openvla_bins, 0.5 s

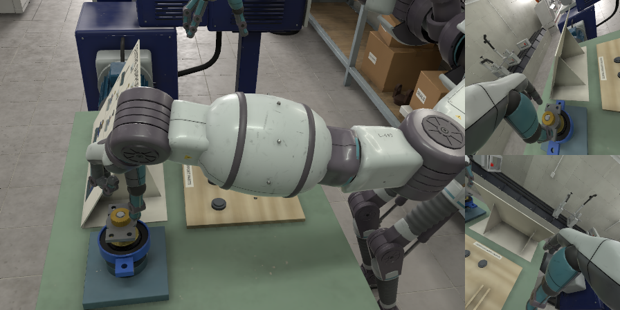R -41 -331 1176, -5 79 61, -99 5 -15, 119, tips 21 -14 152, 30 130 154, 6 130 155. L -203 80 801, -6 80 60, 73 44 -52, 39, tips 21 -17 153, 22 -98 155, 9 -55 93. Base. Camera 1658, 5 -79 -61

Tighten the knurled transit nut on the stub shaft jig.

128 128 128 128 128 128 255 128 128 128 128 128 128 128 128 128 187 93 113 128 128 128 83 128 128 128 128 128 128 128 128 128 128 128 128
